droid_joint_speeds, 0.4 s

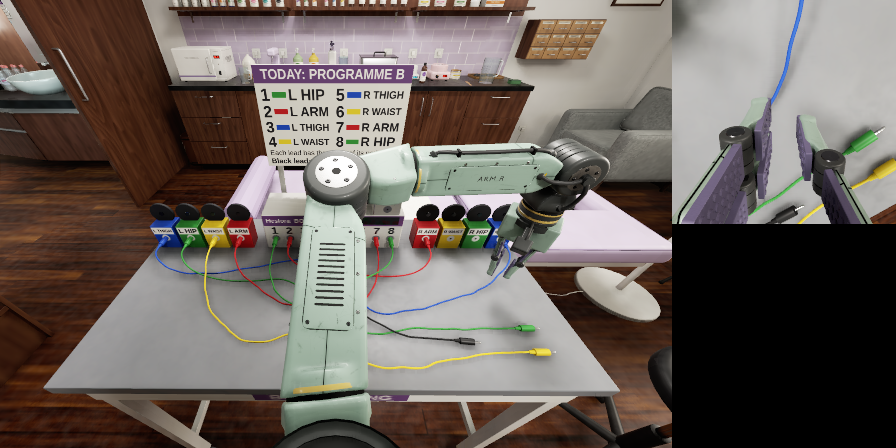R joints -6 110 86 94 -108 -90 -49, 609 -368 91, 4 -3 -100, -65 -76 -1, 18. Torso joints 591. Base. Head 0 39. Camera 242 0 512, 78 0 -63, 0 -100 0

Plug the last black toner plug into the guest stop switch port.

[-0.52, -0.13, -0.35, 0.94, -0.05, -0.02, 0.89, 0.85, 0.000, 0.000, 0.000, 0.000, 0.00, 0.00]
